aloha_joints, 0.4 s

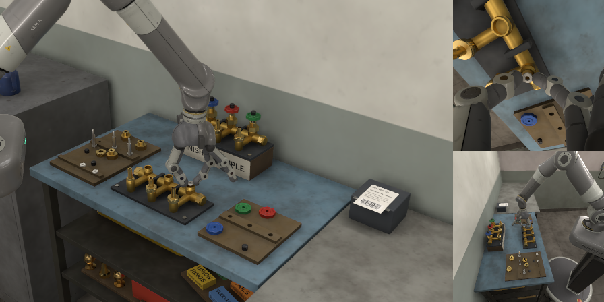R joints -17 40 -9 104 -4 46 -18, 577 86 77, -6 -2 -100, 99 16 -6, 13, tips 0 -20 176, 30 112 167, 0 15 178, -30 111 167. Torso joints 809. Base. Camera 324 -1283 917, 22 85 -48, 97 -24 2
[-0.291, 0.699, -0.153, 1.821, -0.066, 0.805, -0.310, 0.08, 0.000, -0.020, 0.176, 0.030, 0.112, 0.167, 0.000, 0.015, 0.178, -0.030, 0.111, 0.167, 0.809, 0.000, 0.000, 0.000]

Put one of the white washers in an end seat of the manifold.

[-0.295, 0.703, -0.155, 1.819, -0.060, 0.801, -0.298, 0.00, 0.000, -0.018, 0.175, 0.030, 0.114, 0.165, 0.000, 0.014, 0.177, -0.030, 0.111, 0.167, 0.809, 0.000, 0.000, 0.000]
